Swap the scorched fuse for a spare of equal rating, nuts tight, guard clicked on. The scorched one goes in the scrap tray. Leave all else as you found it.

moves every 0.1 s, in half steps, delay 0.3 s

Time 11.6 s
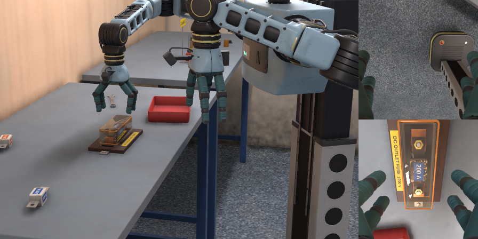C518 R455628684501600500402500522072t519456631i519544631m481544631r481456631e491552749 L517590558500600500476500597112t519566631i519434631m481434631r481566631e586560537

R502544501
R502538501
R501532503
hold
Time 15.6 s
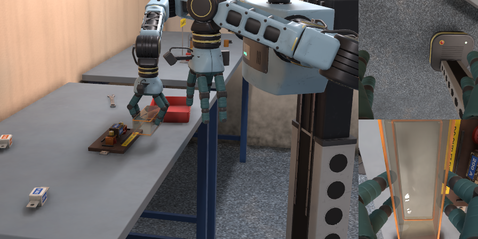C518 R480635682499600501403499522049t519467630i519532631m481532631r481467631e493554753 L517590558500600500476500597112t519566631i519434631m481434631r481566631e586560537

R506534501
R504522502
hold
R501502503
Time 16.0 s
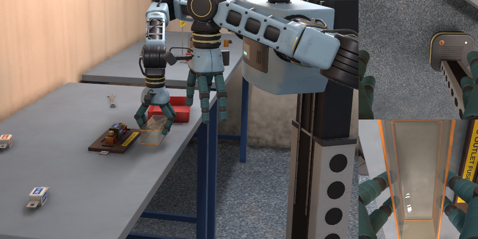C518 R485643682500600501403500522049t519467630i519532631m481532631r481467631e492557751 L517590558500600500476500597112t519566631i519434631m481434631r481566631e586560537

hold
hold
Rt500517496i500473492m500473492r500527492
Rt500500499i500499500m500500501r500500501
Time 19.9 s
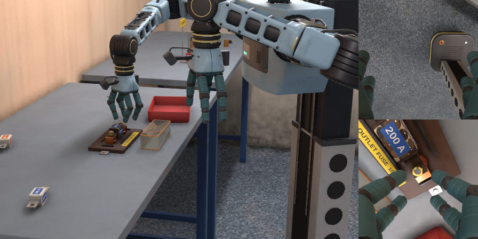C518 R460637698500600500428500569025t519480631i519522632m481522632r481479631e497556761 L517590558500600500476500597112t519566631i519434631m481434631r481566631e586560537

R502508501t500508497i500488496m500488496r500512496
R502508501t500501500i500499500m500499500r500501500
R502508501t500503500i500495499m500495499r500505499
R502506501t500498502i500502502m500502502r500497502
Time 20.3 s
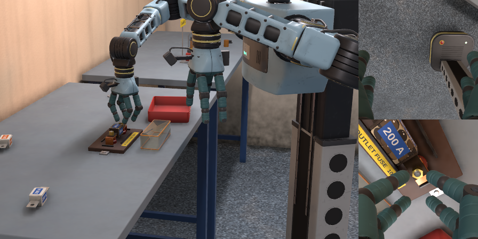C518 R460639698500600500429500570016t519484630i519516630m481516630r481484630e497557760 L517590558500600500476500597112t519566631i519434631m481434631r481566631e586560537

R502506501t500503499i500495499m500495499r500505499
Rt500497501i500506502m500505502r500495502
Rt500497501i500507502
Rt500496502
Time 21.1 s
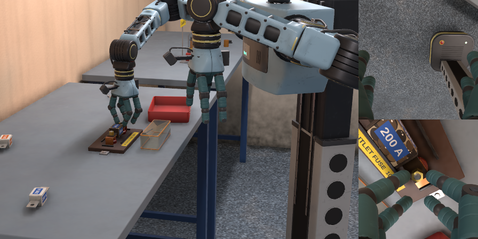C518 R460641698500600500429500570019t519483632i519518631m481516631r481484631e497557760 L517590558500600500476500597112t519566631i519434631m481434631r481566631e586560537

Rt500505500i500494499
Rt500504500i500494500
Rt500499500i500495500m500495500r500504500
Ri500501500m500495500r500504500
Rr500504500
Rm500495500r500504500
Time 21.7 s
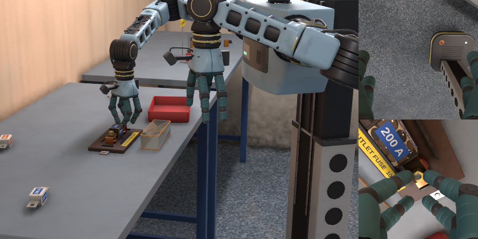C518 R460641698500600500429500570011t519486631i519513631m481512631r481487631e497557760 L517590558500600500476500597112t519566631i519434631m481434631r481566631e586560537

Rm500496500r500504500
Rr500504500
Rt500507498i500489496m500489495r500510496
Rt500524488i500466479m500467477r500532478
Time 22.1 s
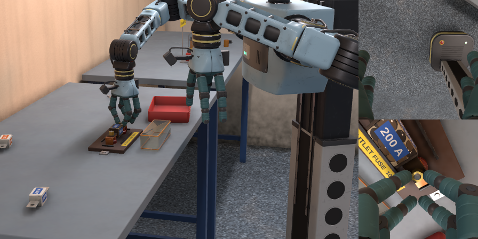C518 R460641698500600500429500570013t519485631i519514631m481507631r481491631e497557760 L517590558500600500476500597112t519566631i519434631m481434631r481566631e586560537

Rt500535475i500453456m500455452r500545454
R501500503499492502500t500537470i500452448m500454443r500546445
R500498504499480502500t500536471i500452449m500454444r500546446
R497500505498466499500t500534474i500452448
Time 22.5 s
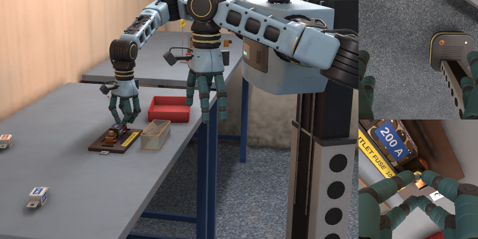C518 R460641698500600500429500570007t519488630i519511630m481504631r481494630e497557760 L517590558500600500476500597112t519566631i519434631m481434631r481566631e586560537

R496506507499454497500t500531476i500457453m500455445
R496506507501444498500e497500496
R494506508500436500500e497500496
R492506507500424500500e497498496
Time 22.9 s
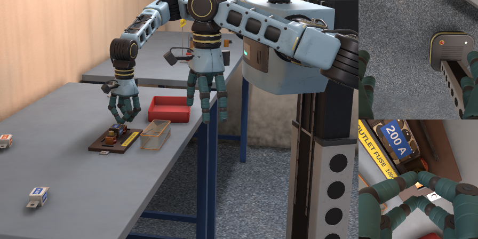C518 R460640699499600500421500561000t519493627i519506628m481503630r481495630e497557760 L517590558500600500476500597112t519566631i519434631m481434631r481566631e586560537

R487506507501410498500e495500493
R485506504503392499500e492502489
R481506502503374499500e489506486
R481506497502362501500e488502483
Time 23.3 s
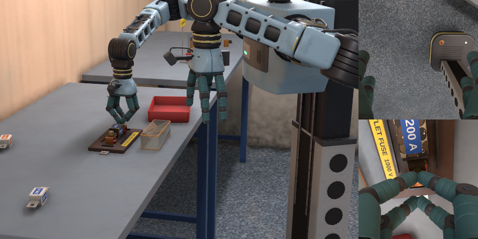C518 R458640699499600499404499528000t519493627i519506628m481503630r481495630e497557760 L517590558500600500476500597112t519566631i519434631m481434631r481566631e586559537

R480506495502356501500
R486506493502378501500
R491506495502422501500
hold
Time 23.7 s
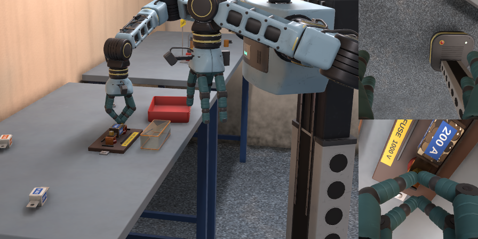C518 R455640699500600499408499461000t519493627i519506628m481503630r481495630e496557759 L517590558500600500476500597112t519566631i519434631m481434631r481566631e586560537

hold
hold
hold
R500504504t500531477i500457454m500455446r500545448
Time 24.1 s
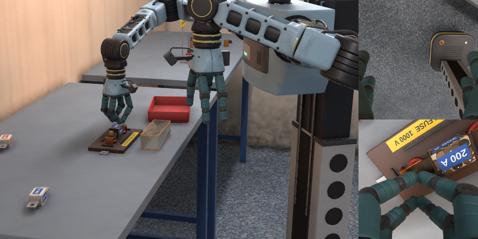C518 R454640698500600499433499426000t519493627i519506628m481503630r481495630e495558757 L517590558500600500476500597112t519566631i519434631m481434631r481566631e586560537

R500502504503498499500t500523485i500464469m500462463r500539464
Rt500506498i500487493m500487490r500515490
R501500503t500492503i500508502m500510500r500492500
Rt500490504i500511503m500513501r500489501
Rt500488505i500514504
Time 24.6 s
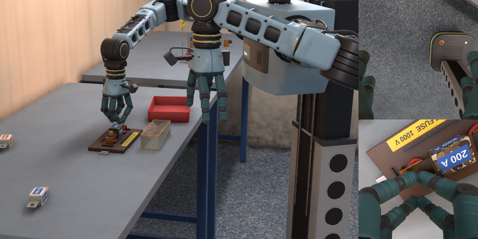C518 R454640698500600499434500425000t519493627i519506628m481503630r481494630e495558757 L517590558500600500476500597112t519566631i519434631m481434631r481566631e586560537

R503500504500502500500t500490503i500512503
R503498504500510500500t500498501i500506502
R504500504499536502500t500502499m500501500
R510500507500568500500
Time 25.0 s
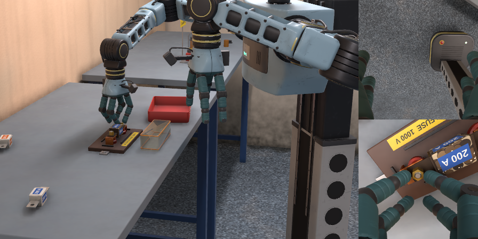C518 R454640698500600500434500425016t519483632i519515630m481515631r481485631e495558757 L517590558500600500476500597112t519566631i519434631m481434631r481566631e586560537

R516502508500604500500i500504501e506498510
R521502508500632500500e505494507
R526504506500648500500i500501500e508492511
R528502503500656500500i500498499e508496511
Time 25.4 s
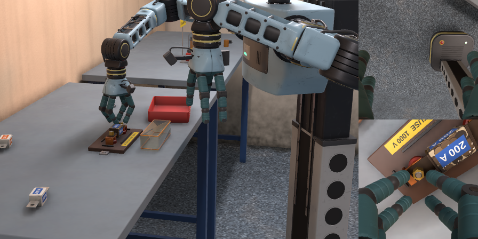C518 R454640699500600500419500442018t519483631i519517631m481516631r481484631e495558758 L517590558500600500476500597112t519566631i519434631m481434631r481566631e586560537

R526502497500660500500i500497499e503500504
R524502492500660500500
R522502488500660500500
R517502484500652500500e495498493
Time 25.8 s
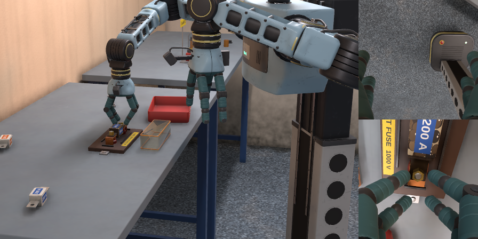C518 R458640700500600500402500519020t519483631i519519631m481516631r481484631e497557760 L517590558500600500476500597112t519566631i519434631m481434631r481566631e586560537

R513502488500612500500e494494490
Re494496490
R504500497500526500500
hold
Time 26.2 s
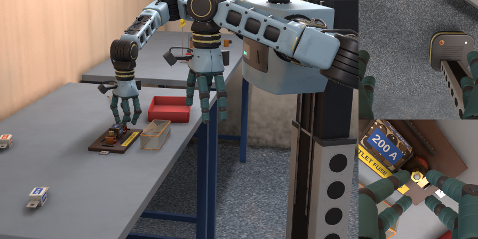C518 R461641698500600500451500587017t519484631i519517631m481516631r481484631e497557760 L517590558500600500476500597112t519566631i519434631m481434631r481566631e586560537

Rt500499501
Rt500498501
hold
Rt500499500i500495500m500495500r500504500
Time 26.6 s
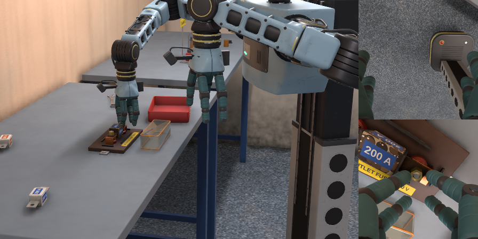C518 R462641697500600500468500595017t518484631i519517631m481516631r481484631e496557759 L517590558500600500476500597112t519566631i519434631m481434631r481566631e586560537

R498500499
R498500499500494500500i500495500r500505500
R500500500500486500500t501500500i500499500m500499500r500501500
R498500504500470500500t501503499i500495498m500495498r500505498
R496500507500448500500t500506498i500491496m500492496r500508496
R493500510500418500500t500506498i500489495m500491496r500509496
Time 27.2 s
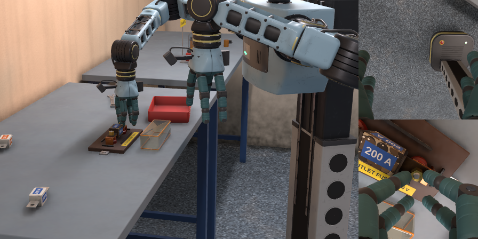C518 R462641697500600500467500595012t518485630i519513631m481512631r481487631e496557759 L517590558500600500476500597112t519566631i519434631m481434631r481566631e586560537

R488498514500386500500e503500504
R486498515500362500500t500503499i500493497m500501500r500499500e503498504
R480498512499348502500i500493497m500499500r500501500e500500500
R478498509500344500500t500504498i500492497m500498499r500502499e497498496
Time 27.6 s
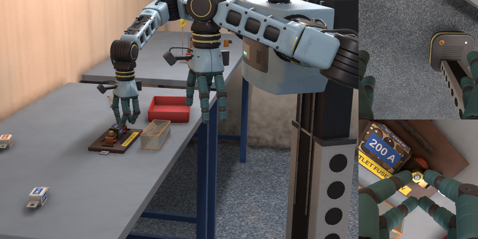C518 R461641698500600500445500584011t519486630i519513631m481507628r481493628e496557759 L517590558500600500476500597112t519566631i519434631m481434631r481566631e586560537

R478498504500342500500t500506498i500491496m500496498r500504498e492504489
R479498498500340500500t500507498i500490496m500494498r500506498e489504486
R479498494500340500500t500508497i500488495m500493497r500507497e488502483
R482498491499366502500t500508497i500486494m500492496r500508496
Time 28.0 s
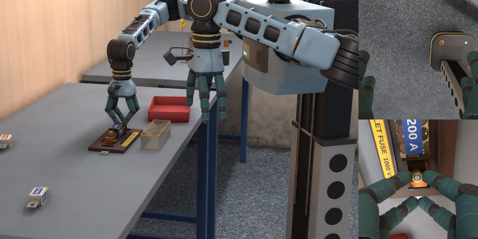C518 R458641700500600500402500519010t519486630i519512630m481507629r481493629e497557760 L517590558500600500476500597112t519566631i519434631m481434631r481566631e586560537

R489500495499414502500
Rt500509497i500485494m500491496r500509496
hold
Rt500506498i500491496m500496498r500504498
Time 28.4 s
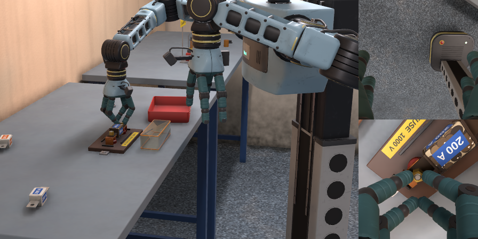C518 R454641699500600500422500438009t519487630i519512630m481506628r481494628e495558757 L517590558500600500476500597112t519566631i519434631m481434631r481566631e586560537

Rt500505498i500492497m500497499r500502499
Rt500504499i500493498
R501500503500502500500t500501500i500498500m500499500r500501500
R503500504500510500500t500499500i500501500m500501500r500499500
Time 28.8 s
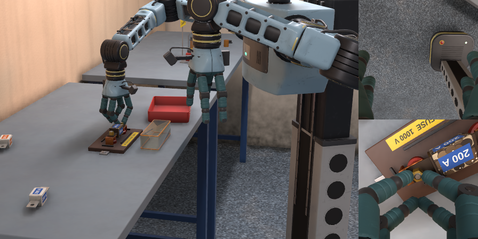C518 R454641698500600500434499425009t519487630i519512631m481506628r481493628e495558757 L517590558500600500476500597112t519566631i519434631m481434631r481566631e586560537

R508500506501544498500t500498500i500502500m500502500r500498500
R513500509501582498500
R520500510500618500500e505496507
R524500510500640500500t500501500i500501500e508494511
R526500506500652500500e508494511
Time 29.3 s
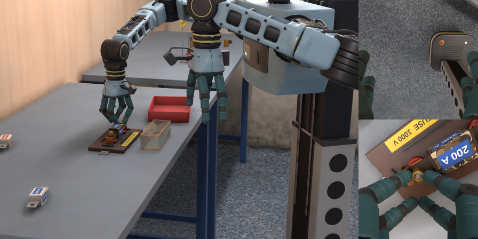C518 R454641699500600500425500434012t519485630i519513631m481508629r481492629e495558757 L517590558500600500476500597112t519566631i519434631m481434631r481566631e586560537

R526500502500658500500e505496507
R525498495500660500500e503498504
R523498489500660500500e500498500
R522498484500660500500e497498496
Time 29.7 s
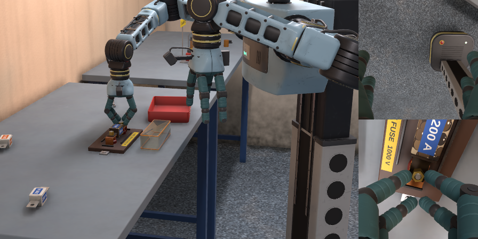C518 R457641700500600500400500504013t519485631i519515631m481508629r481491629e496557759 L517590558500600500476500597112t519566631i519434631m481434631r481566631e586560537

R518500482500652500500t500501499e495498493
R512500486500612500500
hold
hold
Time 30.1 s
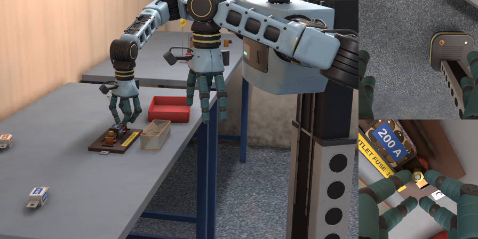C518 R461641698500600500440500580014t519485631i519515631m481508629r481491629e497557760 L517590558500600500476500597112t519566631i519434631m481434631r481566631e586560537

hold
hold
hold
Rt500498501i500498500m500503502r500496502
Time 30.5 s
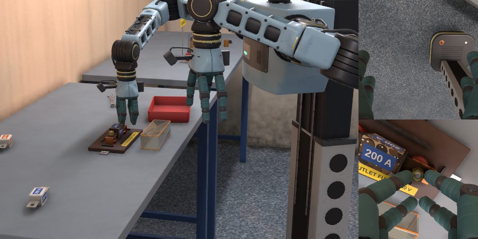C518 R462641696500600500474500597013t519486630i519515631m481508629r481491629e496557759 L517590558500600500476500597112t519566631i519434631m481434631r481566631e586560537

R497500501500498500500t500501500i500493498m500498500r500502500
R496500503500492500500t500505498i500487495m500492497r500508497
R498500504500480500500t500508497i500485493m500488494r500512494
R496500507500452500500i500487494m500490495r500510495
R494498512500422500500t500508497i500487494m500491496r500509496
R490498515500388500500e503498504
